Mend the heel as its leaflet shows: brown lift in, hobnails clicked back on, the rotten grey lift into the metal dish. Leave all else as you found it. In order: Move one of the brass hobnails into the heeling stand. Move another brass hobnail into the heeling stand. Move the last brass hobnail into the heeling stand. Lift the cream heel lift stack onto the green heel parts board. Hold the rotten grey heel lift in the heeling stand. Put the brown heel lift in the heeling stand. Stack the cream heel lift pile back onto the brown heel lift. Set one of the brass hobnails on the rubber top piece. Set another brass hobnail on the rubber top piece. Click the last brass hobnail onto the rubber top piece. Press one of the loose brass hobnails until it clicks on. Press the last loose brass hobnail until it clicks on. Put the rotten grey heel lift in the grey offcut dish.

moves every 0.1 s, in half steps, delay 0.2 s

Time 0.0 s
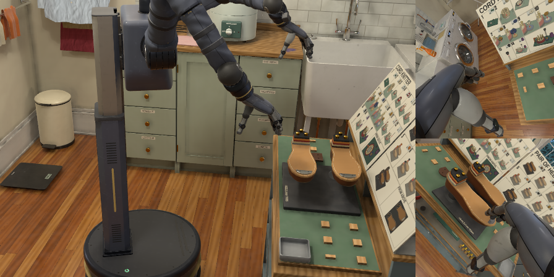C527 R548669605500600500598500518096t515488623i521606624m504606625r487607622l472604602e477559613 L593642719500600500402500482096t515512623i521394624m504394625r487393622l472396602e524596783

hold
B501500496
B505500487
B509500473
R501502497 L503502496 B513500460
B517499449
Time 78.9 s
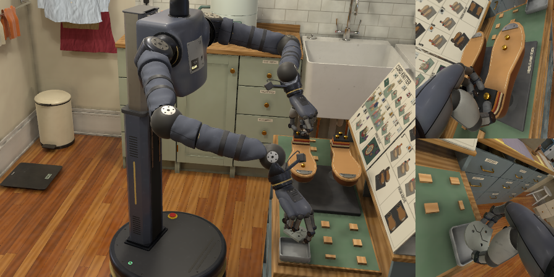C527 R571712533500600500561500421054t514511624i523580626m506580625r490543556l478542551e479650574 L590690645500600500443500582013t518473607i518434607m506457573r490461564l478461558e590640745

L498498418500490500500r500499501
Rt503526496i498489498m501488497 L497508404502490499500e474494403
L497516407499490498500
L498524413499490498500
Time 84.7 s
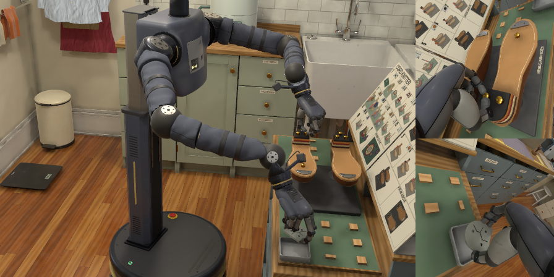C527 R571712533500600500561500421054t515511624i523580625m507580625r490543556l478542551e479650574 L596692644500600500443500582002t518466606i518443608m507455563r490457556l478458551e590641745

hold
Lt501497499i501505497
Lt500499500i500502499
Lt500501500i500499500
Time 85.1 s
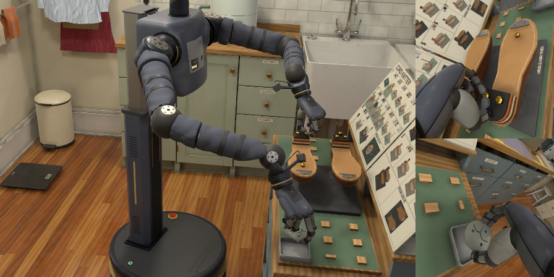C527 R571712533500600500561500421054t516511625i523580625m506580625r490543556l478542551e479650574 L597692644500600500443500582002t518466606i518443608m507455563r490457556l478458551e590641745

Lt500502500i500498500
Lt500504501i500497500
Lt500505501i500496500
Rt500526496 Lt500507500i499492500m500501505r500502504l500502503
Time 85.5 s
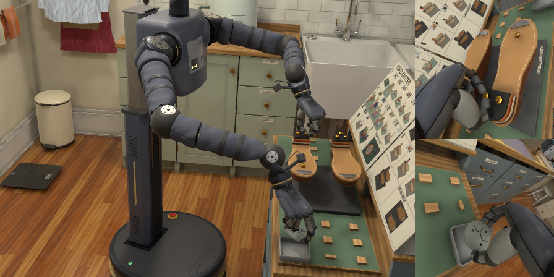C527 R571712533500600500561500421054t516511625i523580625m506580625r490543556l478542551e479650574 L597692644500600500443500582004t518467606i518442608m507455563r490457556l478458551e590641745

Lt500503499m500501506r500501503l500501503
Li499496499m500500506r500502507l501502505
Lm500500506r500501504l500501502
L500496500m500501505l500500502
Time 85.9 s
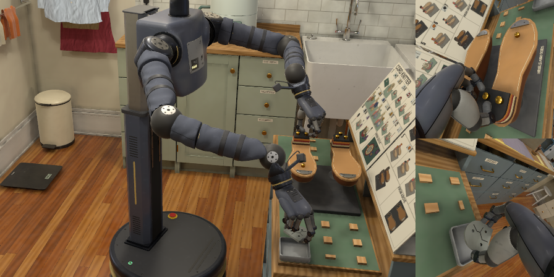C527 R571712533500600500561500421054t515511624i523580625m506580625r490543556l478542551e479650574 L597692644500600500443500582014t518474606i518434608m507456568r490458559l478459553e590642745

L499482498r500500502l501501503
L497470490
L490476464500496500500r500500502l501501503e498480462
L485488438500494500500r500500502
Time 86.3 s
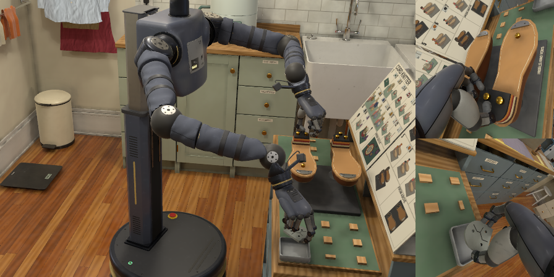C527 R571712533500600500561500421054t515511624i523580625m506580625r490543556l478542551e479650574 L597689644500600500443500582013t518473606i517434607m507457573r490459563l479461557e590640744

L481496417500492500500m499500501
L480502406500492500500r500501501
L479510405500492500500
L479514407499490498500
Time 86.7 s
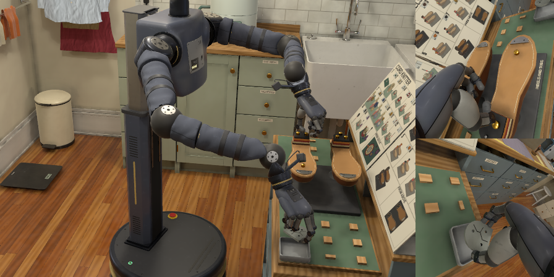C527 R571712533500600500561500421054t515511624i523580625m506580625r490543556l478542551e479650574 L593687629500600500439500579013t518473606i517434607m506457574r490459565l479461559e586639727

L481522415499490498500e453500410
L483526425499492498500e451506424
L488522443499494498500e458506441
L491516462e468508460
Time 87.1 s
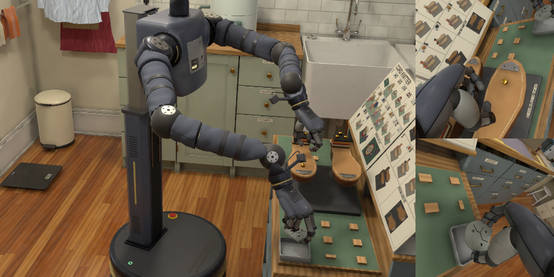C527 R571712533500600500561500421054t515511624i523580625m506580625r490543556l478542551e479650574 L589691609500600501434499575013t518473606i517434607m506457574r490460566l479461559e576640707

L497508481e483504480
hold
hold
hold
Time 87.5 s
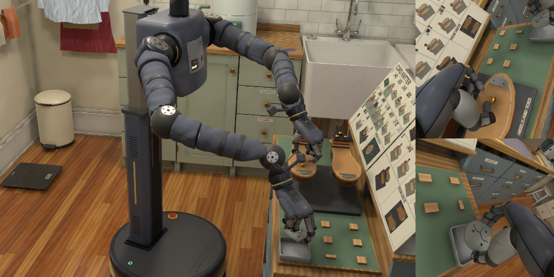C527 R571712533500600500561500421054t515511624i523580625m506580625r490543556l478542551e479650574 L587694602500600501432500574013t518473606i517434607m506457574r490460566l479461559e571641701

L500512500500498500500
L498524501
L498528501
L500524500
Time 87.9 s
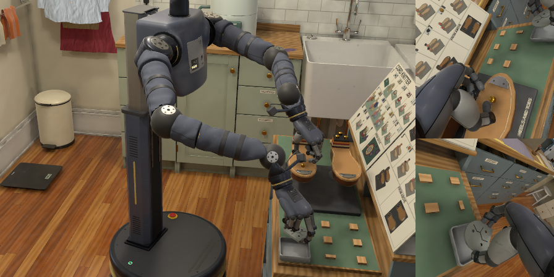C527 R571712533500600500561500421054t515511624i523580625m506580625r490543556l478542551e479650574 L587696602500600500432500573013t518473606i517434607m506457574r490460566l479461559e571642701

L500514500
hold
hold
Lt500496500i501504500
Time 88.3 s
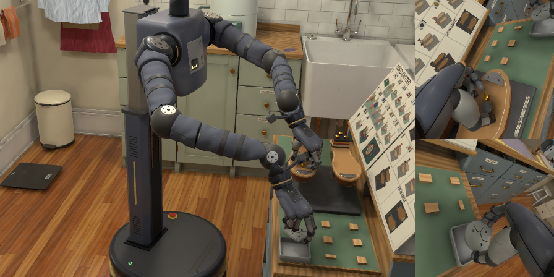C527 R571712533500600500561500421054t515511624i523580625m506580625r490543556l478542551e479650574 L587700602500600500432500573013t518473606i517434607m506457574r490460566l479461559e570644701

Lt500495500i501505500
hold
Li500505500
Lt500498500i500505500
Li500505500
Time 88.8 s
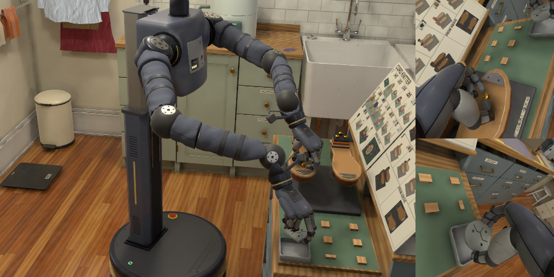C527 R571712533500600500561500421054t515511624i523580625m506580625r490543556l478542551e479650574 L587700602500600500432500573006t518469606i518438608m506457574r490460566l479461559e570644701

Lt500497500
Lt500501500i500501500
Lt500499499i500502498m500500499
Lt500497498i501505497m501500497r500500497l500500498
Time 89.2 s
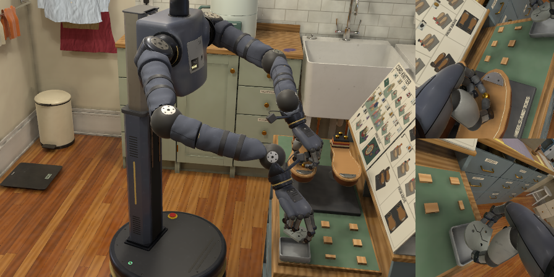C527 R571712533500600500561500421054t515511624i523580625m506580625r490543556l478542551e479650574 L587700602500600500432500573002t518467606i518442608m506457574r490460566l479461559e570644701

Lt501494498i501506497l501500497
Lt501495498i501505498m500500497r500500497
L498498501t501494498i501506498m500500497r500500497l501499497
L499488503m500500497r500500497
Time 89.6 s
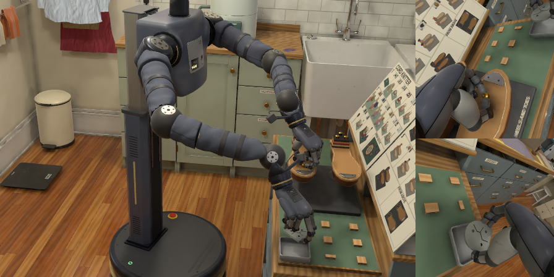C527 R571712533500600500561500421054t515511624i523580625m506580625r490543556l478542551e479650574 L587700602500600500432500573001t518466606i519443607m507457571r490460563l479461557e570644701

L500478504i501506497m500500497r500500497l500500498
L503476514500496500500t500494497i501507496m500500497r500500497l500500498
L505476531500490500500
L508472554500484500500i501507497m500500497r500499498l500499498
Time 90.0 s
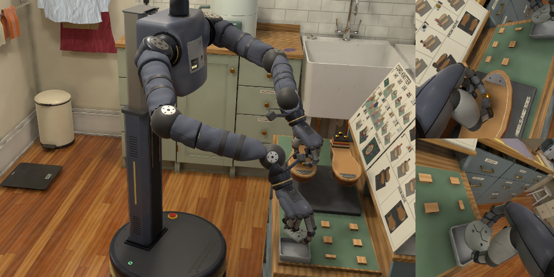C527 R571712533500600500561500421054t515511624i523580625m506580625r490543556l478542551e479650574 L587697603500600500431500573001t518466606i518443608m507457568r490460560l479461554e572642702

L509468574500478500500e543484556
L511468589500472500500e544484567
L511470598501470502500m500499498r499499499l500499499e541484569
L513478602501470502500e536488574
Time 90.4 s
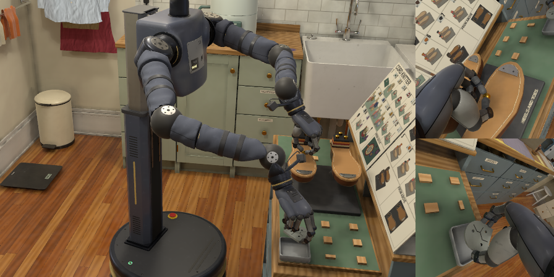C527 R571712533500600500561500421054t515511624i523580625m506580625r490543556l478542551e479650574 L589690616501600500422501562001t518466606i518443609m507457564r491459558l479460552e581640714

L513486602501470502500e529496568
L511494598501470502500m500499500r500499499l500499499e524500567
L511500591503472501500
L510502571503480501500
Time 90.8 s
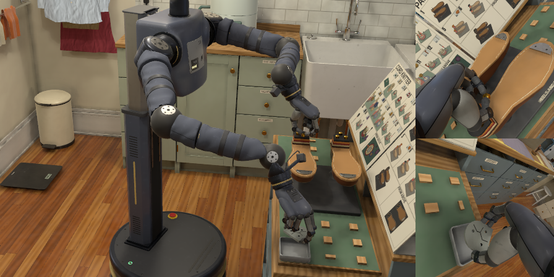C527 R571712533500600500561500421054t515511624i523580625m506580625r490543556l478542551e479650574 L592686638500600499410501543001t518466606i518443609m507456563r490459557l478459551e588638730

L505502549503486501500
L501500524
L499500507
hold
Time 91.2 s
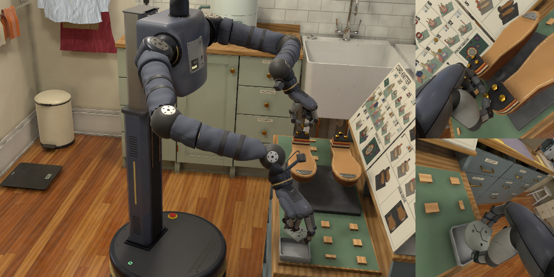C527 R571712533500600500561500421054t515511624i523580625m506580625r490543556l478542551e479650574 L593686652500600500404500530002t518466606i518443609m507455563r490458556l478458551e590639738

hold
Rt500525496m500488498 L500512500
L500522500
L500520500
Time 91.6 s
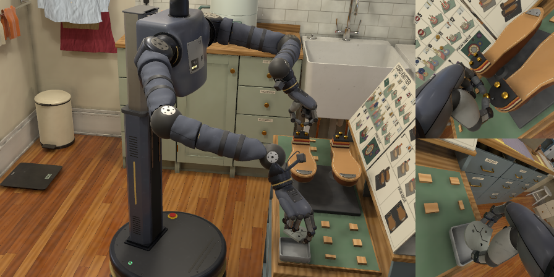C527 R571712533500600500561500421054t515511624i523580625m506580625r490543556l478542551e479650574 L593686652500600500404500530002t518466606i518443609m507455563r490458556l478458551e589640738

L500514500
L500512500
L500510500
L501508502
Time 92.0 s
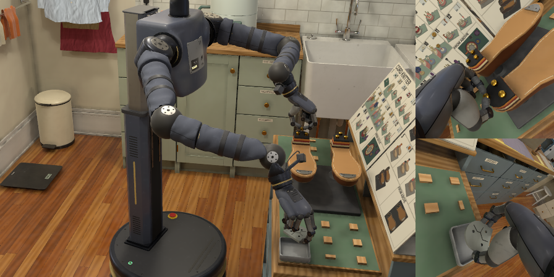C527 R571712533500600500561500421054t513511624i523580625m507580625r490543556l478542551e479650574 L593690652500600500404500530002t518466606i518443609m507455563r490458556l478458551e589642738

hold
hold
Rt503525496 Lt500494498i501508495r500499500
Lt500496498i501506496
